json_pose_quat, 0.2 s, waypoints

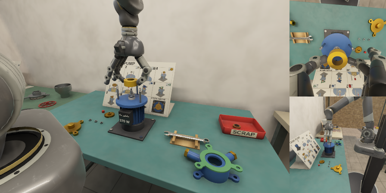R 468 159 220, -1 3 -100, -38 93 4, 53, tips 0 -40 165, 30 98 175, 0 36 164, -30 100 174. Camera 104 -285 371, 66 66 -36, 70 -71 -2
{"arm": {"position": [0.468, 0.159, 0.220], "rotation": [0.003, 0.191, -0.981, -0.018], "gripper": 0.053, "thumb": [0.000, -0.040, 0.165], "index": [0.030, 0.098, 0.175], "middle": [0.000, 0.036, 0.164], "ring": [-0.030, 0.100, 0.174]}}

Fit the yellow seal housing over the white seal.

{"arm": {"position": [0.468, 0.159, 0.217], "rotation": [0.003, 0.193, -0.981, -0.014], "gripper": 0.038, "thumb": [0.000, -0.035, 0.164], "index": [0.030, 0.098, 0.176], "middle": [0.000, 0.028, 0.162]}}
